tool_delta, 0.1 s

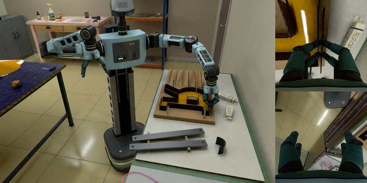R -262 478 1062, 0 100 0, 93 0 37, 112, tips 19 -66 131, 19 66 131, -19 66 131, -19 -66 131. L 429 713 1058, 10 99 -2, 97 -11 -22, 0, tips 19 8 128, 19 -7 129, -19 -7 129, -19 7 129. Base. Camera 794, -2 50 86, 100 3 0

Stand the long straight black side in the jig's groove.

R500500500r500500500 L504495502502501500500t500495499i500511494m500514492r500488494 B500500500
